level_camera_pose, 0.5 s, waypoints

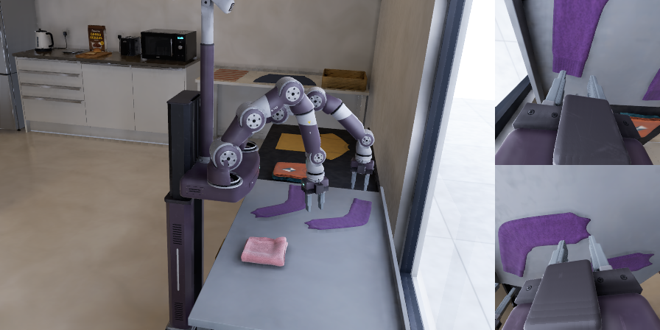R 295 818 1639, 7 100 2, -96 8 -29, 43. L 521 819 1856, 0 100 0, -95 0 31, 43. Base. Camera 1723, 1 37 93, 100 -4 0
R574704660507600502404508471043 L630705714500600500405500531043 B500500500

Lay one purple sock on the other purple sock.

R574720658507600501404508473043 L635721711500600499405500532043
